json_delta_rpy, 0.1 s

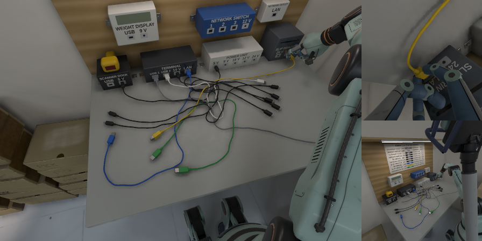R 580 -462 886, 53 9 -84, 80 29 53, 21, tips 0 28 103, 14 2 146, -12 -3 143. Base. Head -15 56. Camera 55 191 1371, 54 -14 -83, -26 -97 0

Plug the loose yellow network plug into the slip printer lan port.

{"arm": {"position": {"x": 0.4, "y": -0.2, "z": 0.2}, "rotation": {"roll": 0.0, "pitch": 0.0, "yaw": -3.0}, "grip": 0.04}}
